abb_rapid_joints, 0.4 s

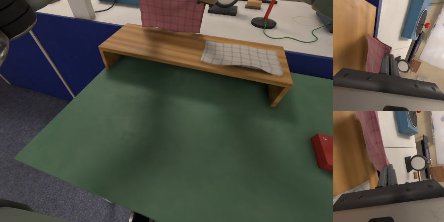R joints 101 2 -94 44 -107 48 -40, 730 14 243, 77 24 -59, 62 -9 78, 2. L joints 98 23 -83 47 68 -54 -68, 756 213 244, 78 -4 -62, 62 -10 78, 2. Torso joints 323. Base. Head 11 51. Camera 116 14 391, 62 12 -77, 18 -98 0
T_ROB_R: MoveAbsJ [101.4,1.8,-94.2,43.5,-106.7,47.7,-40.1], vmax, fine, tool0;
T_ROB_R: g_MoveTo 2.1;
T_ROB_L: MoveAbsJ [97.5,22.9,-83.2,47.2,67.6,-54.5,-67.5], vmax, fine, tool0;
T_ROB_L: g_MoveTo 2.0;
Set_torso [323.5];
Set_base [0.0,0.0,0.0];
Set_head [10.5,50.6];

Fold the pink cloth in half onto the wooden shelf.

T_ROB_R: MoveAbsJ [100.7,3.6,-95.4,52.3,-104.7,56.7,-32.4], vmax, fine, tool0;
T_ROB_R: g_MoveTo 0.0;
T_ROB_L: MoveAbsJ [95.2,28.8,-83.5,58.0,69.5,-63.2,-64.5], vmax, fine, tool0;
T_ROB_L: g_MoveTo 0.0;
